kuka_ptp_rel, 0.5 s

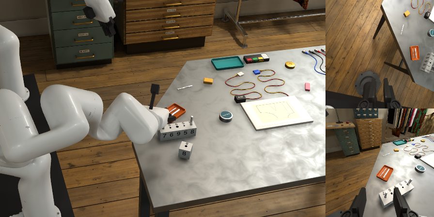R joints 57 -29 -51 151 76 27 -122, 489 -197 155, 47 75 -46, 85 -52 2, 50. L joints 151 41 -144 132 32 65 17, 436 193 257, 32 -11 -94, 34 -91 23, 14. Camera 37 -1312 1182, 30 70 -64, 93 -35 5

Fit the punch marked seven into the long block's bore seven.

R: PTP_REL {A1 -7.47, A2 -3.16, A3 8.45, A4 2.36, A5 -8.84, A6 -1.30, A7 11.44}
